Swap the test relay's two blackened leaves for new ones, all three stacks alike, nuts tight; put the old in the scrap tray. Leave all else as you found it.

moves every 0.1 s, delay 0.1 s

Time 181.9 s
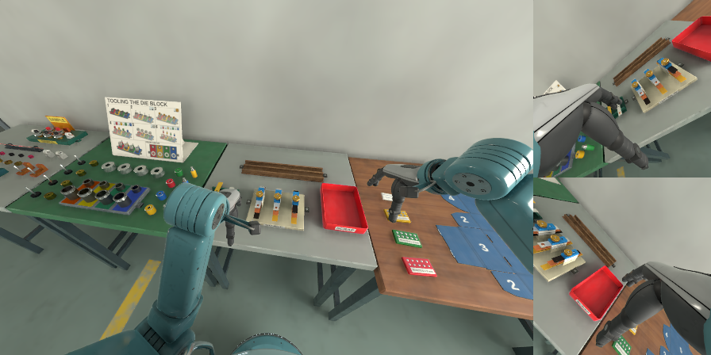C544 R575592325500600500501500600096t515488623i521606624m504606625e619580256 L477605317500600500499500400096t515512623i521394624m504394625e451612255 E501544

hold
R500501500 L500501500
Re500497496 Le497496494
Re499493493 Le495492490
Re499490491 Le495489488
R500500500e499491492 Le495490488
Re499493494 L500500500e496491491
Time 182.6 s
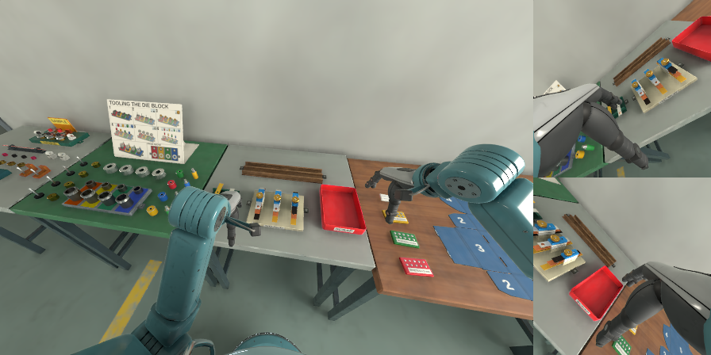C544 R575596327500600500501500600096t515488623i521606624m504606625e619582255 L477609318500600500499500400096t515512623i521394624m504394625e450613253 E501544

Le498495495
hold
hold
hold
hold
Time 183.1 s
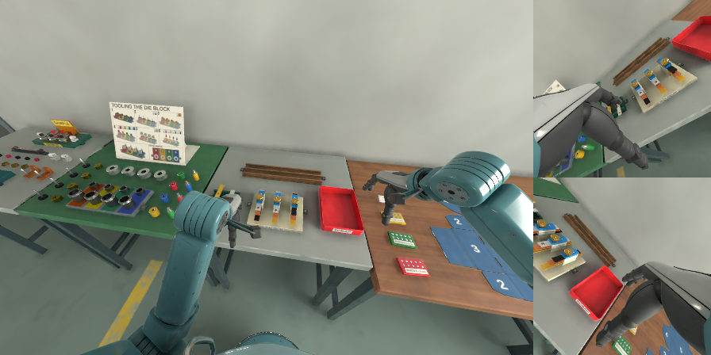C544 R575599327500600500501500600096t515488623i521606624m504606625e618583254 L477612319500600500499500400096t515512623i521394624m504394625e449614251 E501544

B505501498
B516503493
B530505486
B543508480
B552509477
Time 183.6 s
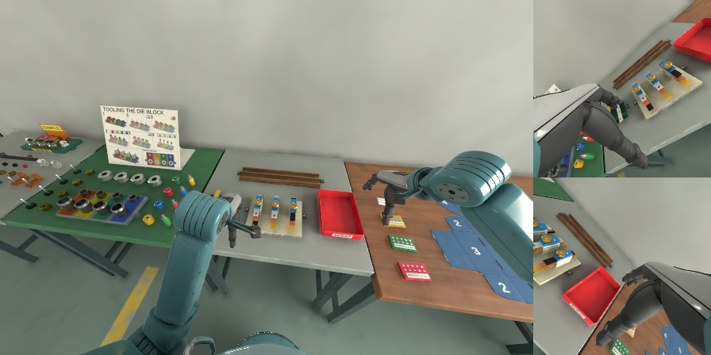C544 R575599328500600500501500600096t515488623i521606624m504606625e618583254 L477612319500600500499500400096t515512623i521394624m504394625e448614252 E501544

B556509475
R500500500 B556509475
B551509476
B543508480
B532506485
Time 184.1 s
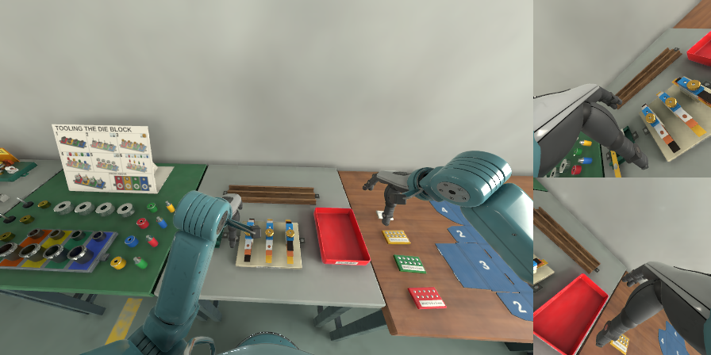C544 R575599327500600500501500600096t515488623i521606624m504606625e619583252 L477612318500600500499500400096t515512623i521394624m504394625e449614248 E501544

B518503491
hold
hold
hold
hold
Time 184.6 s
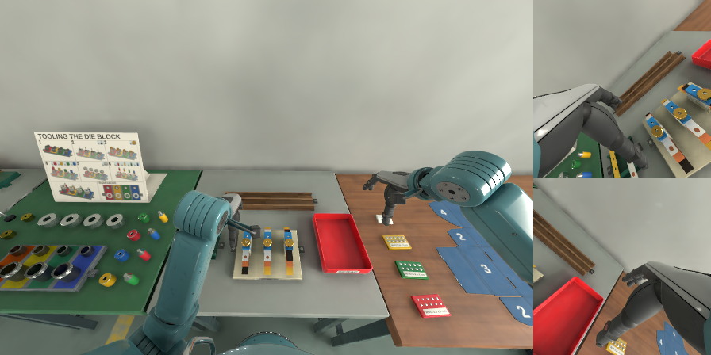C544 R575599328500600500501500600096t515488623i521606624m504606625e618583255 L477611319500600500499500400096t515512623i521394624m504394625e449614252 E501544

hold
hold
hold
E500505
E499525
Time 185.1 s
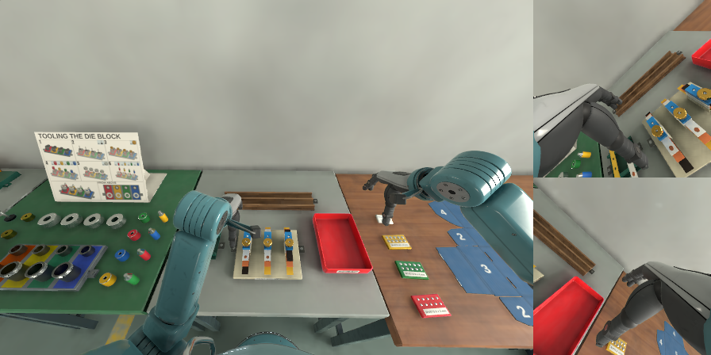C544 R575599327500600500501500600096t515488623i521606624m504606625e619583254 L477612319500600500499500400096t515512623i521394624m504394625e449614251 E501544

E498550
E497567
E497563
hold
hold
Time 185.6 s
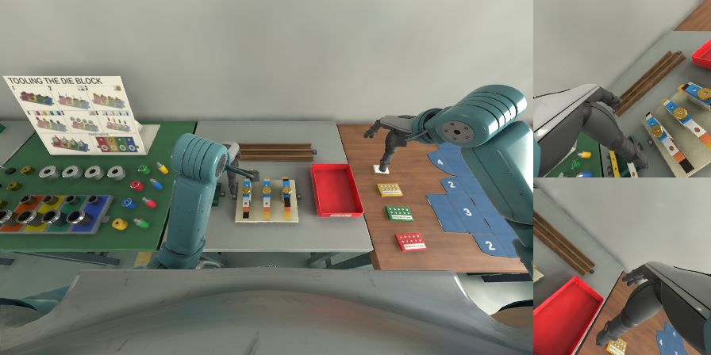C561 R574594332500600500500500600096t515488623i521606624m504606625e618577259 L476606322500600500501500400096t515512623i521394624m504394625e448608254 E500561

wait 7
Li501500500m501500500
Li502500500m502500500
Li502500500
hold
hold
hold
hold
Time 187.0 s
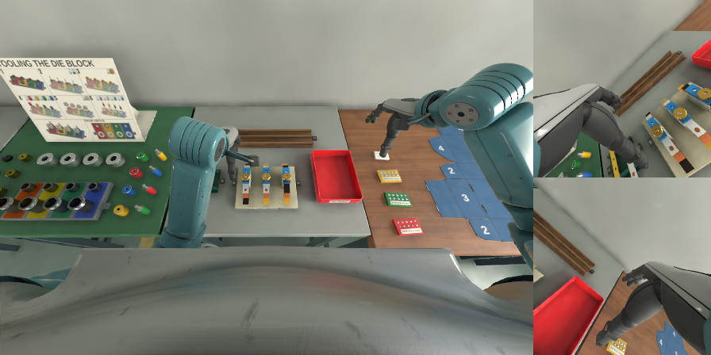C562 R574593333500600500499500600096t515488623i523605624m505606625e618577260 L476606322500600500501500400096t515512623i523394624m506394625e448608254 E500562

hold
hold
Ri501500500m501500500
Ri502500500m502500500
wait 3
Ri501500500
hold
R498501500500499500500t500503501i500493501m500496500 L500501500500502500500t500497501i501507501m500504500
R491505498500497500500t500509501i500488501m500491500 L501502500500509500500t500491501i501512501m500509500e485501503
R482510497500493500500t500511501i500486501m500488500 L502505500500519500500t500489501i500514501m500512500e467500508
R469517495500488500500t500512500i500488500m500488500 L502509500500532500500t500488500i500512500m500512500e446495514
R459523493500485500500t500511500i500489500m501488500 L502512500500541500500t500489500i500511500m500512500e441491514
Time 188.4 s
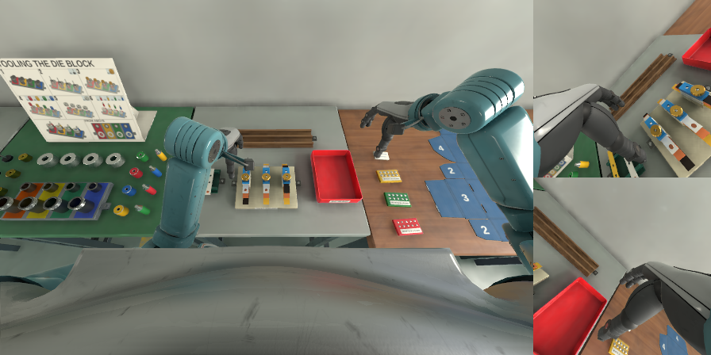C562 R570596332500600500494500600085t515496625i524594626m506598625e617579260 L476607322500600500486500401085t515504625i524406626m506402625e441608256 E500562

R454525492500483500500t500512500i500489500m501488500 L503513499499546500500t500488500i500511500m500512500
R453525491500482500500t500513500i500489500m500488500 L504513499499548499500t500487500i500511500m500512500
R453526491500482500500t500512500i500488500m500488500 L504513500500549499500t500488500i500512500m500512500
R453526492500483501500t500511500i500495500m500488500 L503513500500548499500t500489500i500505500m500512500
R454526492500483501500t500509500i500495500m500495500 L503513500499548499500t500491500i500505500m500505500e492486524
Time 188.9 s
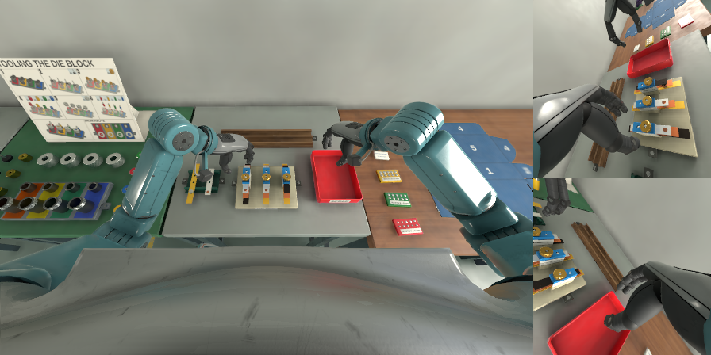C562 R543610327501600500461500592045t515516624i524574626m506577625e605589264 L478615322499600500413499451045t515484624i524426626m506423625e417601266 E500562

R454525492500483500500t500502500m500495500 L504513500499548499500t500498500m500504500e501486527
R455525492500483500500t500503500m500498500 L504513500500548499500t500497500e507484529
R459523493500484501500t500503499i500497499m500496499 L504513501500548499500t500497499i500503499m500504499e512483530
R469517494500488501500t500500499i500499500m500499500 L504512500500547500500t499500500i500501500m500501500e516481531
R481510496500493500500t500501500 L503511500500543500500t500499500e512478531
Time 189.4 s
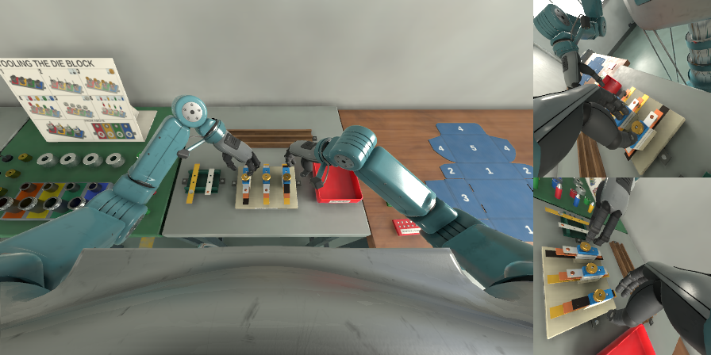C562 R521623323500600500436500577034t515522624i524571625m507571625e595595267 L480621322500600500405500530034t515478624i524429625m506429625e419594278 E500562

R492506498 L502508500500532500500e508481523
R498504500500499501500 L501506500500520500500e505487515
L501504500500509500500e501492508
L500503500e498496503
L500502500e497498500
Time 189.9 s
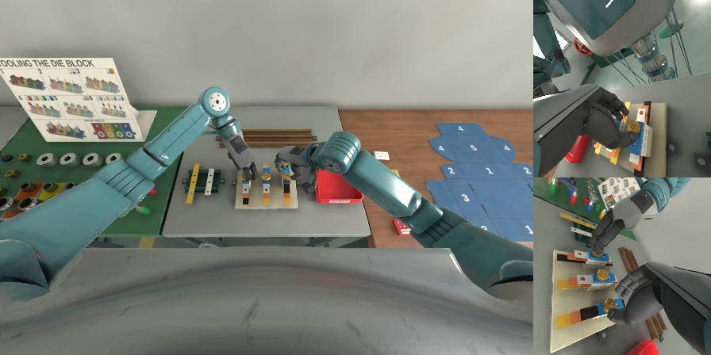C562 R516626322500600500431500573033t515523624i524570626m507571625e592596267 L481625322500600500432500573033t515477624i524429626m506429625e423585289 E500562

hold
hold
hold
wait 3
R500506499 L500505500
R501512499t500502500i500496500m500497500 L500511499t500498500i500504500m500503500
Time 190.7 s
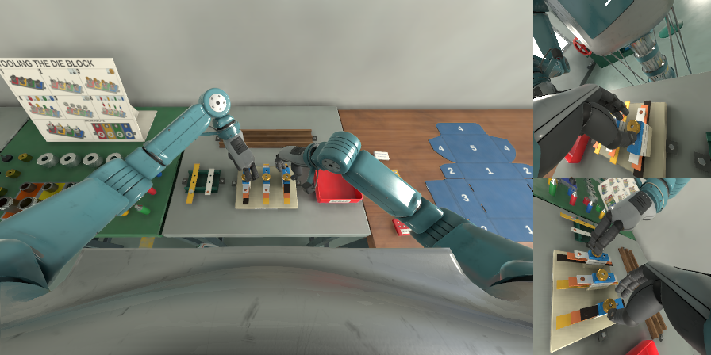C562 R516626322500600500431500573033t515523624i524570626m507571625e592596267 L481626322500600500431500573033t515477624i524429626m506429625e423585289 E500562

R501515499t500505500i500494500m500495500 L501514499t500495500i500506500m500505500
R501513499i500494500m500495500 L501513499i500506500
R500508499t500504500i500494500m500495500 L500508500t500496500i500506500m500505500
R500503500t500504500i500499500m500495500 L500502500501500500500t500501500i500506500m500505500
Rt500505499i500496499m500498499 Li500501500m500505500
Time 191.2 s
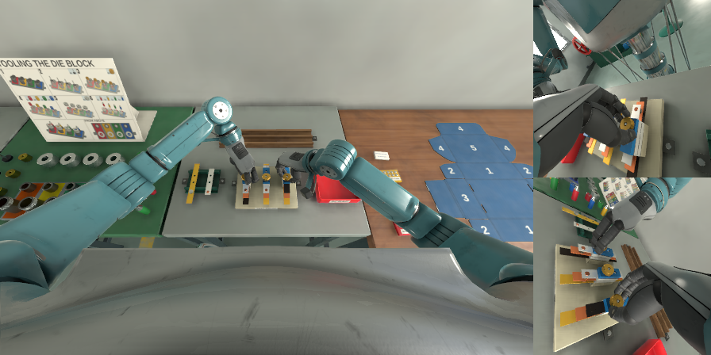C562 R516632322500600500431500573023t515527624i524565626m507565625e592597265 L481632322500600500431500573023t515473624i524436626m506434625e423586288 E500562

R500501500500497499500t501517495i499491497m499493497 L500501500500498500500t501489497i499506498m500504498
R500501500500484499500t503527490i498486495m499488494 L500501501500485500500t502476493i498510496m500508496
R500501500500469500500i498486495 L500500501500469500500t503472490i498513495m500510494
R500501500500456500500t502521493i498489496m500491496 L500500500500456500500m500510495
R500501500499449500500t502524491i498487496m500490496 L500500500500448499500t503473490i497514495m499511495
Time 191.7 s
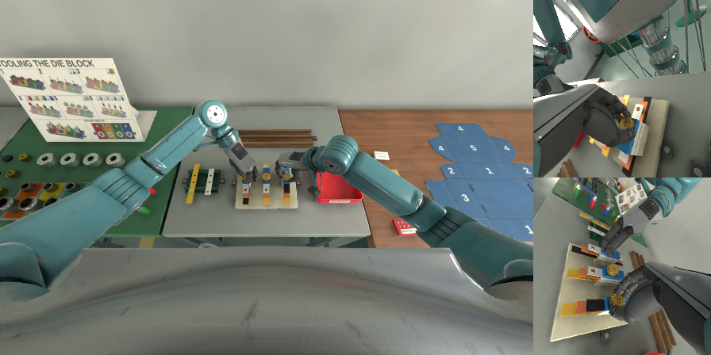C562 R516632322500600500416500555019t516530624i524563625m506563625e595593269 L482632322500600500417500555019t515472624i524438625m506437625e419589284 E500562

R500501500499445500500t502527489i497486495m500488495e489482533 L500500500500445499500t503472490m499512495
R500500500500444500500t502528489i497485495 L501500500500444500500t504470488i497516494m499513494e490521458
R500500500500444500500 L501500500500444500500
R499501500500445500500t502521492i498488496m500490496 L501500500500446499500t503477492i498512496m500510496
R499500500500451500500t501507498i499496499m500497499 L501499500501452499500t501492498i499504499m500503499e522521466
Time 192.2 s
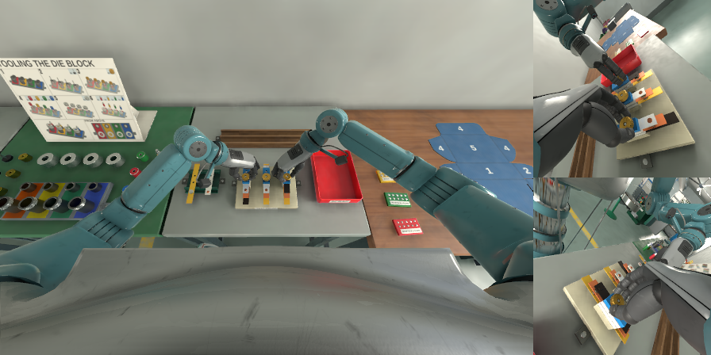C562 R517632322500600500409501459019t515530624i524563625m506564625e588583286 L482632322499600500409499459018t515471624i525438625m505437624e412600263 E500562

R499500499500460500500t500499500i500501500m500501500 L501499501501461500500t500501500i499499500m500499500
R498500497500477500500i500502500 L502499503500477500500t500501500i499498500m500499500
R495499495t500499500i500502500m500502500 L505499505t500501500i499498500m500498500
R488500496t500500499i500503500m500503500 L512499503500499501500t500501500i500497500m500497500
R482500497500500500500t500501499i500504500m500504500 L518500502t501500499i500496500m500496500
